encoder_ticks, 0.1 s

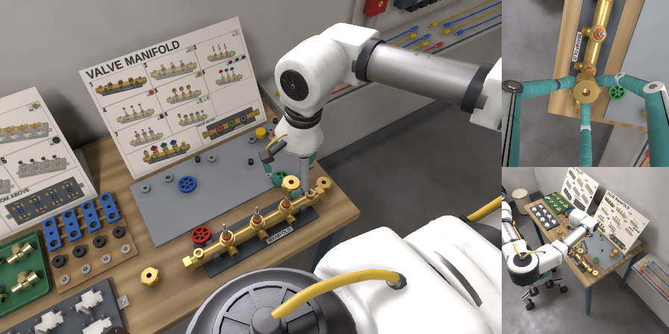R joints 69 91 -80 117 -94 79 -145, 349 -403 159, 1 2 -100, 99 -16 1, 30, tips 0 -20 199, 19 12 199, -19 11 199. Torso joints 511. Base. Camera 10 -193 769, 55 -20 -81, -38 -92 -3
2833,3085,1137,3376,977,2944,400,30,0,-20,199,19,12,199,-19,11,199,511,0,0,2048

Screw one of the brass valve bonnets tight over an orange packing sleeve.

2828,3055,1139,3364,956,2958,379,16,0,-1,192,-6,-4,189,7,-4,189,511,0,0,2048
